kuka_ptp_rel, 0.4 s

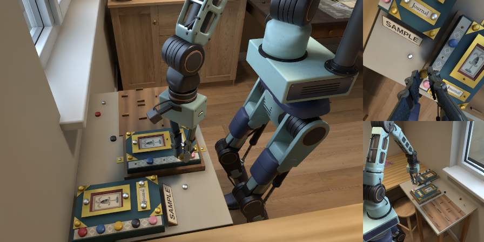R joints -37 34 -6 115 7 30 -17, 401 231 91, 0 0 -100, 69 -73 0, 18. Torso joints 407. Base. Camera 509 729 632, -16 -75 -65, -98 20 0

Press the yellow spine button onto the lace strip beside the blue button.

PTP_REL {A1 3.25, A2 3.88, A3 -2.46, A4 -4.65, A5 3.41, A6 1.03, A7 4.98}
GRIP(0.5)
